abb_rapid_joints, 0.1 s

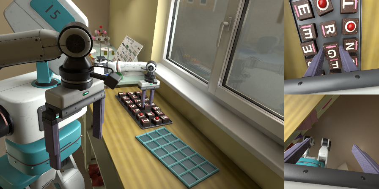R joints 155 28 -125 83 -37 102 -137, 401 -183 369, 0 0 -100, 0 -100 0, 128. L joints 97 121 -88 97 -92 98 -56, 175 654 67, 0 0 -100, -54 -84 0, 44. Torso joints 276. Base. Camera 717 -503 726, -41 81 -42, 87 49 10
T_ROB_R: MoveAbsJ [155.1,27.7,-125.0,83.0,-36.7,101.7,-137.3], vmax, fine, tool0;
T_ROB_R: g_MoveTo 128.0;
T_ROB_L: MoveAbsJ [96.5,120.7,-88.0,97.4,-92.2,97.9,-56.4], vmax, fine, tool0;
T_ROB_L: g_MoveTo 44.0;
Set_torso [276.0];
Set_base [0.0,0.0,0.0];

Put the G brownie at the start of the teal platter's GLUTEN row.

T_ROB_R: MoveAbsJ [155.2,27.6,-124.9,82.7,-36.7,101.9,-137.4], vmax, fine, tool0;
T_ROB_L: MoveAbsJ [94.9,119.3,-84.3,97.8,-90.9,100.1,-59.0], vmax, fine, tool0;
T_ROB_L: g_MoveTo 43.8;
Set_torso [274.5];
Set_base [-0.1,-0.1,0.0];
